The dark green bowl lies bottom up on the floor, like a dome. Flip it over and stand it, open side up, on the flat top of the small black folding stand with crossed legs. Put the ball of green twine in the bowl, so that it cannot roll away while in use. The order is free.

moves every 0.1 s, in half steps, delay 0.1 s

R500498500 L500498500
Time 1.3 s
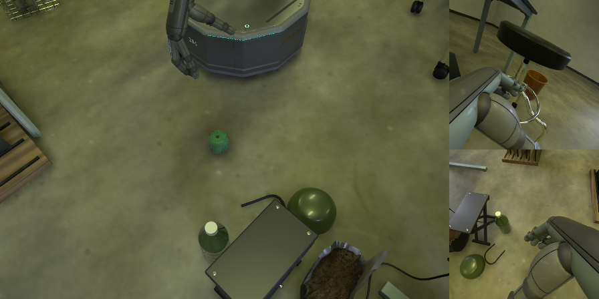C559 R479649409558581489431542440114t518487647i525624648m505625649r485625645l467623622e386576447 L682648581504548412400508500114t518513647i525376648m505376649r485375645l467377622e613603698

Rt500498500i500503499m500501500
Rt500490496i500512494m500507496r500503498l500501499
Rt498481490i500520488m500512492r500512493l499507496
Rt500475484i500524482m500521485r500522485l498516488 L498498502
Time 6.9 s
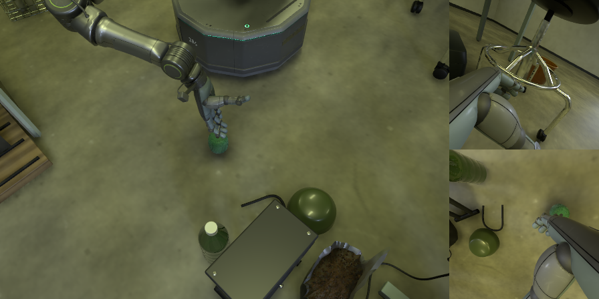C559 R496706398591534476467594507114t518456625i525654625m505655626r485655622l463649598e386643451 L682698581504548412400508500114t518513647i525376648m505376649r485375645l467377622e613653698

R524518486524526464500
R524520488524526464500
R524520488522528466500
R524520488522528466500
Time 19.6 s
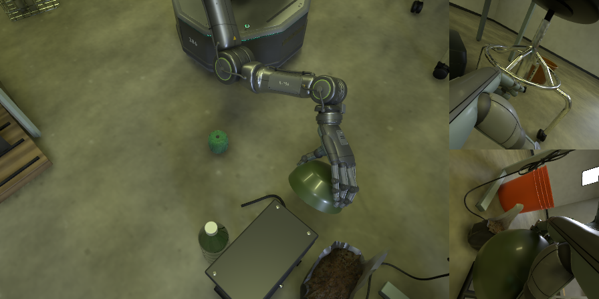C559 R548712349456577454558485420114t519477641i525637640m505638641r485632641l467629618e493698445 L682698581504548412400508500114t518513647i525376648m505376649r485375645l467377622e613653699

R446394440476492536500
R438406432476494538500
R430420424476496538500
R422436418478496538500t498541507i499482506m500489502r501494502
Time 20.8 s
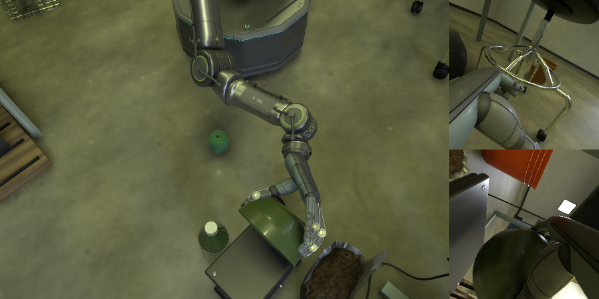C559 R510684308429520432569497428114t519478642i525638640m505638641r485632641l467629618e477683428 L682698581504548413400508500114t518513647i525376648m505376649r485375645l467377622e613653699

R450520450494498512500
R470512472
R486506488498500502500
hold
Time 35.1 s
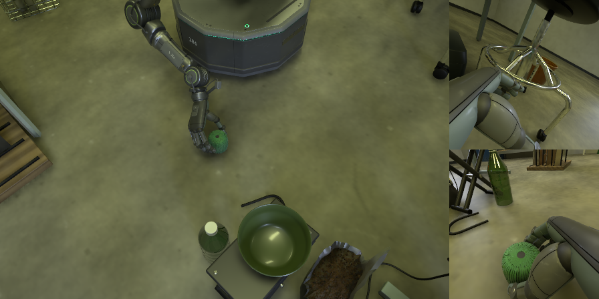C559 R476773424553578466446500416066t518514648i525598650m505599649r486592644l467594630e409709527 L682698581504548412400508500114t518513647i525376648m505376649r485375645l467377622e613653698

R510398454502498508500
R514386438502496510500
R518380426500496508500
R520382418500496508500
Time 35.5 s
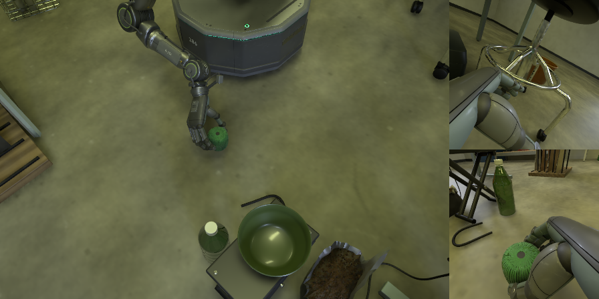C559 R477758417550580467447498415066t518514648i525598650m505599649r486592644l467594630e403706517 L682698581504548412400508500114t518513647i525376648m505376649r485375645l467377622e613653698

R520384412500498508500
R521384410500500508500
R521386408500500508500
R523388406500500508500
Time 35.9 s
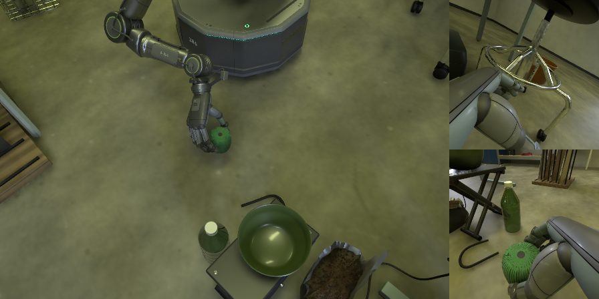C559 R479742405547582468449496414066t518514648i525598650m505599649r486592644l467594630e398698493 L682698581504548412400508500114t518513647i525376648m505376649r485375645l467377622e613653698

R523390402500500508500
R523392402t502517498
R523394400500502506500
R523394398500502506500
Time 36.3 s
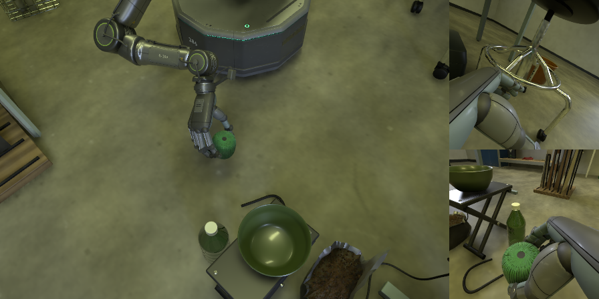C559 R484722387543585469449494414066t518514648i525598650m505599649r486592644l467594630e399686468 L682698581504548413400508500114t518513647i525376648m505376649r485375645l467377622e613653698

R525396396498502506500
R525398396498502506500
R527400394500504504500
R527402394
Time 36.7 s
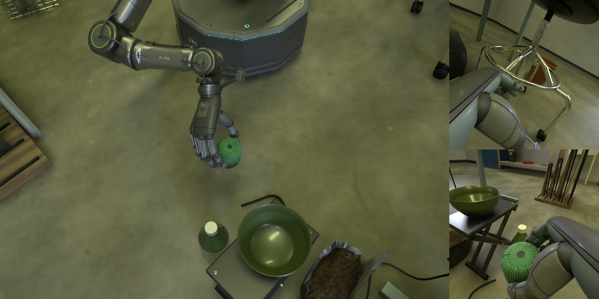C559 R488705370540586468448493415066t519515648i525598650m505599649r486592644l467594630e404674449 L682698581504548413400508500114t518513647i525376648m505376649r485375645l467377622e613653698

R529404392500504502500
R531408390500504502500
R533412386500504502500
R535418384500506502500
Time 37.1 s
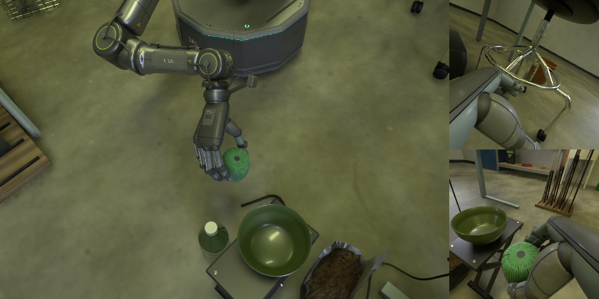C559 R492690353538587468447493416066t519515648i525598650m505599649r486592644l467594630e414666435 L682698581504548413400508500114t518513647i525376648m505376649r485375645l467377622e613653698

R539426382500506500500
R543434380500506500500t500516498
R547448376502506498500
R551464376502508496500
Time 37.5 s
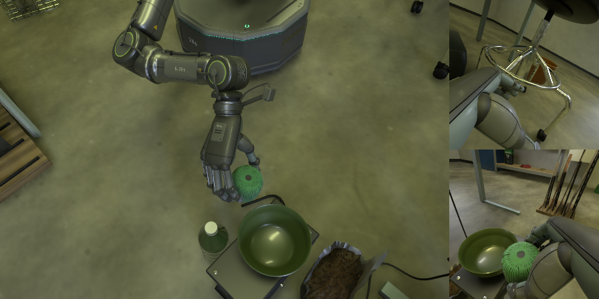C559 R498678333537588469444494417066t519515648i525598650m505599649r486592644l467594630e431663424 L682698581504548413400508500114t518513647i525376648m505376649r485375645l467377622e613653698

R553492384504508494500
R553516396504508494500
R546530422502508494500
R536532446500506494500
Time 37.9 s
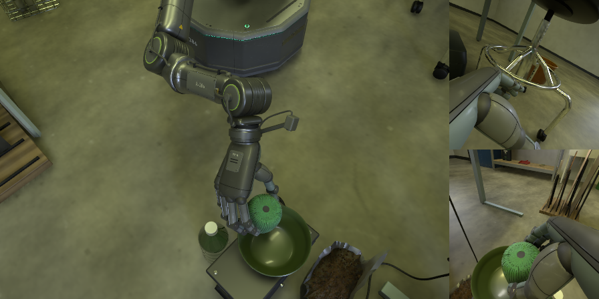C559 R507675313538587470441498419066t519514648i525598650m505599649r486592644l467594630e454659416 L682698581504548413400508500114t518513647i525376648m505376649r485375645l467377622e613653698

R522524472
hold
hold
hold
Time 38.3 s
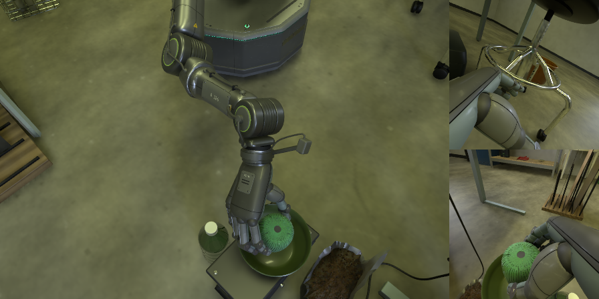C559 R512679306540587470440500420066t519514648i525598650m505598649r486592644l467594630e463658414 L682698581504548413400508500114t518513647i525376648m505376649r485375645l467377622e613653699

hold
R498498500500500500500
hold
hold
R504506500
